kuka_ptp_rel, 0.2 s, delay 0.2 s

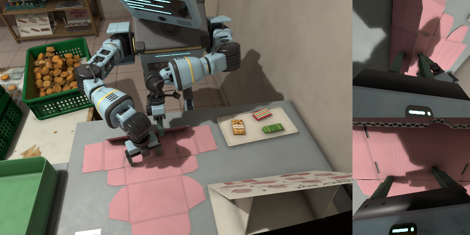R joints 134 22 -103 66 102 -86 24, 644 -169 15, 1 0 -100, -31 95 0, 104. L joints 141 -4 -99 80 85 -82 -2, 553 -96 68, 41 2 -91, 91 6 41, 40. Torso joints 301. Base. Camera 1121 -85 808, -64 6 -76, 12 99 -2

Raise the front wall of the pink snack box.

R: PTP_REL {A1 -0.05, A2 0.01, A3 -0.02, A4 0.03, A5 -0.02, A6 0.05, A7 0.02}
R: GRIP(105.0)
L: PTP_REL {A1 -1.23, A2 -0.66, A3 0.77, A4 -3.11, A5 5.98, A6 -1.94, A7 -2.73}
L: GRIP(39.8)
